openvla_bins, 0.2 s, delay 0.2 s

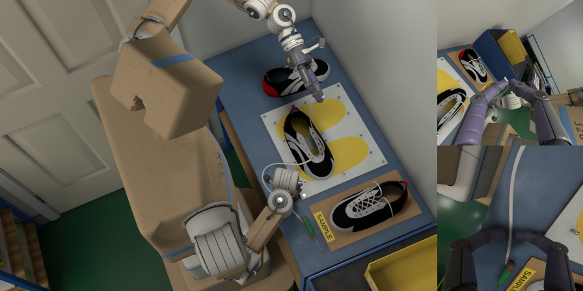R 220 196 1720, 13 41 90, 70 -68 21, 16, tips 0 -17 130, 0 16 130. L 270 -132 1444, 42 90 -6, -42 13 -90, 0, tips 0 5 147, 0 -9 148. Base. Camera 1660, -12 -41 -90

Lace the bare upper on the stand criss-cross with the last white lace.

129 128 129 128 128 128 7 128 129 128 128 126 128 128 128 128 128 128 128 0 128 128 128 128 128 128 128 128 128
